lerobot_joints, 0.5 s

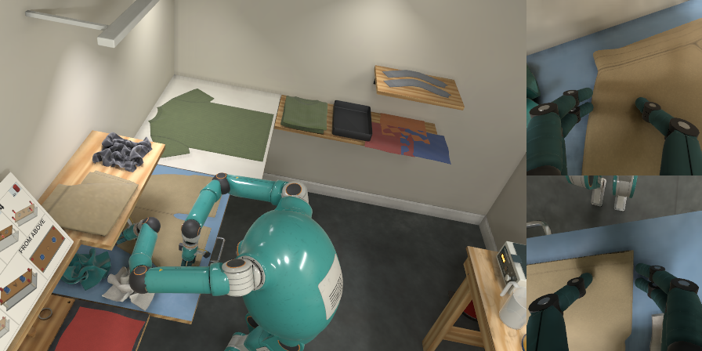R joints 104 18 -74 101 80 -92 0, 351 107 818, 0 0 -100, -24 97 0, 60, tips 0 -40 145, 12 37 146, -12 37 146. L joints 91 50 -73 92 -147 65 -22, 694 131 821, 72 1 -69, -10 -99 -12, 59, tips 0 39 146, 12 -38 146, -12 -38 146. Torso joints 403. Base. Camera -289 1105 2351, 28 -71 -64, -88 -46 13
{"right_j1.pos": 103.8, "right_j2.pos": 18.2, "right_j3.pos": -73.6, "right_j4.pos": 100.8, "right_j5.pos": 80.0, "right_j6.pos": -92.3, "right_j7.pos": -0.3, "right_grip.pos": 48, "right_thumb_x.pos": 0.0, "right_thumb_y.pos": -39.6, "right_thumb_z.pos": 145.4, "right_index_x.pos": 11.5, "right_index_y.pos": 37.4, "right_index_z.pos": 146.5, "right_middle_x.pos": -11.5, "right_middle_y.pos": 37.4, "right_middle_z.pos": 146.5, "left_j1.pos": 90.7, "left_j2.pos": 49.6, "left_j3.pos": -72.7, "left_j4.pos": 92.1, "left_j5.pos": -147.3, "left_j6.pos": 65.0, "left_j7.pos": -21.7, "left_grip.pos": 47, "left_thumb_x.pos": 0.0, "left_thumb_y.pos": 38.9, "left_thumb_z.pos": 145.5, "left_index_x.pos": 11.5, "left_index_y.pos": -37.7, "left_index_z.pos": 146.4, "left_middle_x.pos": -11.5, "left_middle_y.pos": -37.7, "left_middle_z.pos": 146.4, "t1.pos": 402.9, "forward.pos": 0.0, "left.pos": 0.0, "turn_left.pos": 0.0}

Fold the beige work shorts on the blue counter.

{"right_j1.pos": 104.4, "right_j2.pos": 16.8, "right_j3.pos": -74.5, "right_j4.pos": 99.5, "right_j5.pos": 80.0, "right_j6.pos": -93.3, "right_j7.pos": -0.1, "right_grip.pos": 47, "right_thumb_x.pos": 0.0, "right_thumb_y.pos": -37.6, "right_thumb_z.pos": 145.4, "right_index_x.pos": 11.5, "right_index_y.pos": 38.5, "right_index_z.pos": 147.1, "right_middle_x.pos": -11.5, "right_middle_y.pos": 38.5, "right_middle_z.pos": 147.1, "left_j1.pos": 90.6, "left_j2.pos": 49.6, "left_j3.pos": -72.7, "left_j4.pos": 92.1, "left_j5.pos": -147.3, "left_j6.pos": 65.0, "left_j7.pos": -21.7, "left_grip.pos": 48, "left_thumb_x.pos": 0.0, "left_thumb_y.pos": 39.9, "left_thumb_z.pos": 145.5, "left_index_x.pos": 11.5, "left_index_y.pos": -38.0, "left_index_z.pos": 146.4, "left_middle_x.pos": -11.5, "left_middle_y.pos": -38.0, "left_middle_z.pos": 146.4, "t1.pos": 402.8, "forward.pos": 0.0, "left.pos": 0.0, "turn_left.pos": 0.0}
